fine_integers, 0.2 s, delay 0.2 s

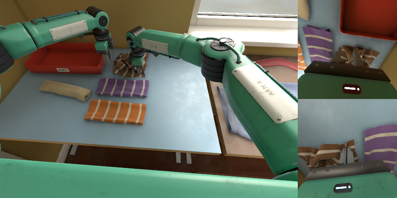R 708 99 15, 1 -1 -100, -100 0 -1, 2. L 718 260 82, -1 0 -100, 100 0 -1, 36. Base. Head 4 54. Camera 129 7 571, 58 4 -81, 7 -100 0
70752,9875,1461,-22166,22184,-207,217,71819,25995,8152,-22174,-22164,15,3597,0,0,0,713,9424

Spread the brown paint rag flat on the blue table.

70667,8934,2346,-22188,22224,-123,301,71854,26000,8116,-22171,-22160,22,3597,3,-5,0,715,9424
